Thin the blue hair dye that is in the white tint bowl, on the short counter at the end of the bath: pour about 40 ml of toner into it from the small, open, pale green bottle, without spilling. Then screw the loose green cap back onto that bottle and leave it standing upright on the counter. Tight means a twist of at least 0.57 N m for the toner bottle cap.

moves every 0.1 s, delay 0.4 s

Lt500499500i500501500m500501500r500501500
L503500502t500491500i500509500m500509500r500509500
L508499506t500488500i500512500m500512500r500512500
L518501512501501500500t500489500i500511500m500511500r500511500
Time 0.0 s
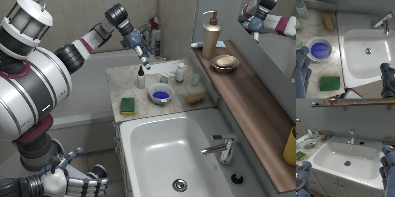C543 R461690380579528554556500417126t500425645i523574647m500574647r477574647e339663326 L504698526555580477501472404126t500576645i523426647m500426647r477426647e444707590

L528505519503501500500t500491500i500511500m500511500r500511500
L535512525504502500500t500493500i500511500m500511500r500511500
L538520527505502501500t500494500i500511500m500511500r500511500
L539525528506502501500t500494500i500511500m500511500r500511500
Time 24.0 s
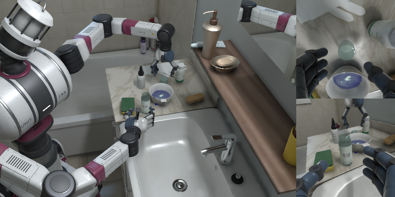C543 R497744490518523596598500481065t500458645i523540646m500540646r477540646e434714377 L526748567500600498597499474067t500543645i523459646m500458647r477458647e449694590

hold
L500504499t500498500i500502500m500502500r500502500
L500509499t500495500i500505500m500505500r500505500
L500514500
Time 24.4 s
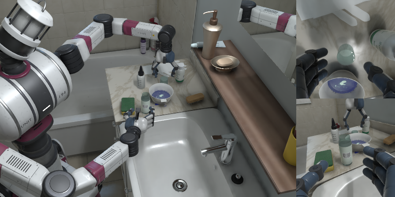C543 R497744490518523596598500481065t500458645i523540646m500540646r477540646e434714377 L527750568500600500599500484067t500543645i523459646m500458647r477458647e450694590

L500517500t500495500i500505500m500505500r500505500
L500516500t500495500i500505500m500505500r500505500
L500514500t500495500i500505500m500505500r500505500
L500510500t500495500i500505500m500505500r500505500
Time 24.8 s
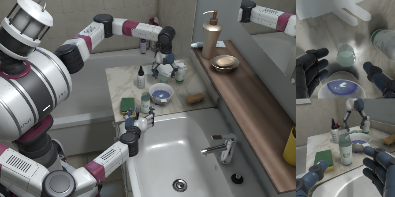C543 R497744490518523596598500481065t500458645i523540646m500540646r477540646e434714377 L527753568500600500599500484062t500541645i523462646m500461647r477461647e450694590

L500506500t500495500i500505500m500506500r500505500
Lt500495500i500505500m500506500r500505500
Lt500495500i500505500m500506500r500505500
L500500500t500495500i500505500m500506500r500505500
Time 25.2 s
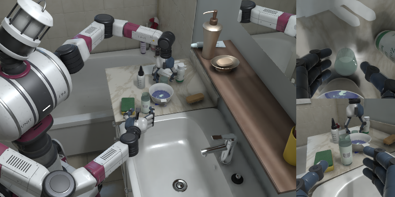C543 R497744490518523596598500481065t500458645i523540646m500540646r477540646e434714377 L527759568500600500599500484052t500536645i523467647m500466647r477466647e450694590

Lt500495500i500505500m500506500r500505500
Lt500499500i500505500m500501500r500505500
Li500505500m500501499r500505500
Li500505500r500505500
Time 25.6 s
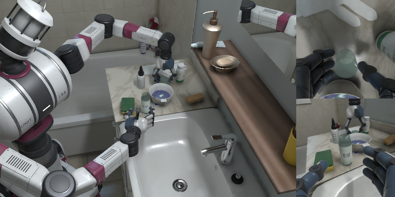C543 R497744490518523596598500481065t500458645i523540646m500540646r477540646e434714377 L527760568500600500599500484041t500531645i523473647m500473647r477472647e451694590

Li500505500r500505500
Li500505500r500505500
Li500505500m500501500r500505500
Li500505500r500505500
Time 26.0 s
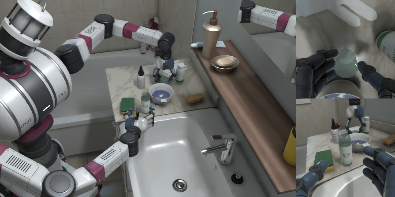C543 R497744490518523596598500481065t500458645i523540646m500540646r477540646e434714377 L527760568500600500599500484039t500530645i523478647m500473647r477478647e450694590

Li500505500r500505500
Li500500499r500505500
Li500499500r500505500
Lr500505500
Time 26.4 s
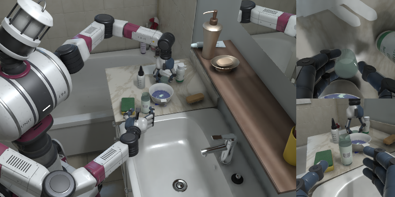C543 R497744490518523596598500481065t500458645i523540646m500540646r477540646e434714377 L527760568500600500599500484039t500531645i523483647m500473647r477483647e450694590

Lr500501500
Lt500486496i500507497m500508498r500506497
Lt500473490i500514495m500514496r500512494
Lm500514496r500513494
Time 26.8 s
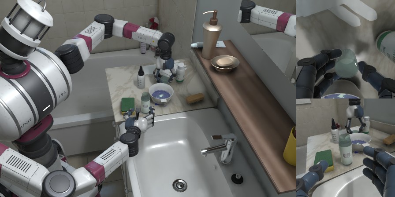C543 R497744490518523596598500481065t500458645i523540646m500540646r477540646e434714377 L527760568500600500599500484039t500531645i523484647m500473647r477488647e450694590

Lt500475491m500515496
hold
hold
hold
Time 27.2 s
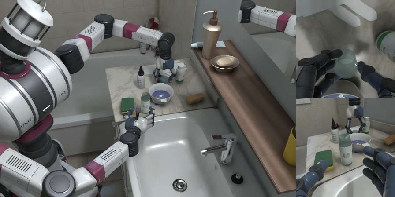C543 R497744490518523596598500481065t500458645i523540646m500540646r477540646e434714377 L527761568500600500599500484036t500528644i523485646m500474647r477490646e450694590

L500496500500498500500
L500490500500495500500
L500480500500490500500
L499473499500486500500
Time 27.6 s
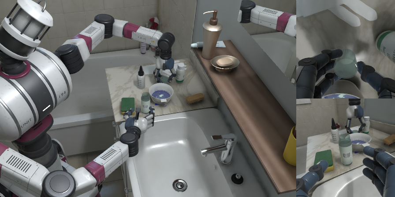C543 R497744490518523596598500481065t500458645i523540646m500540646r477540646e434714377 L527761568500600500599500484035t500528644i523486646m500474647r477490646e450694590

L498471497500483500500t500474490i500513495m500516495r500513494
L497472494500481501500t500471488i500515494m500518494r500515493
L495476489500480501500t500468486i500517493m500520493r500517492
L493481485500481501500t500467485i500518492m500521493
